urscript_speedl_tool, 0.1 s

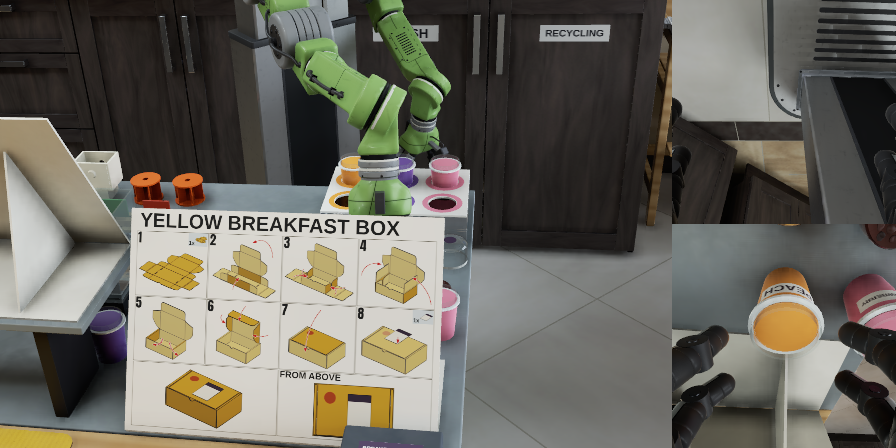R 31 726 1105, -1 94 -34, 100 0 -3, 70, tips 18 -43 147, 18 43 147, -18 44 147, -18 -43 146. L 136 974 1927, -14 97 21, -83 0 -56, 126, tips 18 74 147, 18 -74 147, -18 -74 147, -18 74 147. Base. Camera 1604, -3 50 87, 100 5 0

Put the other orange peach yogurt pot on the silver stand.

speedl(in_tool([0.038, 0.011, 0.075, 0.00, 0.00, 0.00]), a=5) # right
rq_move(155) # right
set_thumb([0.000, 0.046, 0.000]) # right
set_index([0.000, -0.045, 0.000]) # right
set_middle([0.000, -0.046, 0.000]) # right
set_ring([0.000, 0.036, 0.000]) # right
speedl(in_tool([0.000, 0.000, 0.000, 0.00, 0.00, 0.00]), a=5) # left
rq_move(0) # left
set_thumb([0.000, 0.000, 0.000]) # left
set_index([0.000, 0.000, 0.000]) # left
set_middle([0.000, 0.000, 0.000]) # left
set_ring([0.000, 0.000, 0.000]) # left
set_base([0.000, 0.000, 0.00])
